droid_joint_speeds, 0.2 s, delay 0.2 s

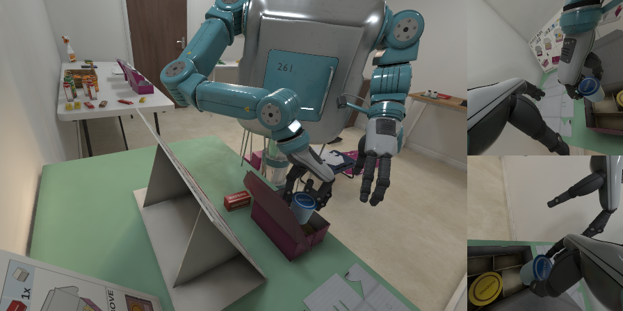R joints 57 15 -73 91 61 -60 -20, 423 61 144, 10 -3 -99, 7 100 -2, 31, tips 15 15 124, 16 78 125, 7 45 62. L joints 12 15 -23 137 1 -100 21, 401 165 212, 9 5 -99, -99 11 -8, 96, tips 15 12 123, 21 -106 124, 4 -106 125. Torso joints 401. Base. Camera 823 -45 465, -85 -15 -51, -23 97 10

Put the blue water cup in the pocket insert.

[0.00, 0.00, 0.00, 0.01, 0.00, 0.00, 0.00, 0.83, 0.000, 0.000, 0.000, 0.000, 0.000, 0.000, 0.000, 0.000, 0.000, 0.00, 0.00, 0.00, 0.00, 0.00, 0.00, 0.00, 0.00, 0.000, 0.000, 0.000, 0.000, 0.000, 0.000, 0.000, 0.000, 0.000, 0.000, 0.000, 0.000, 0.00]
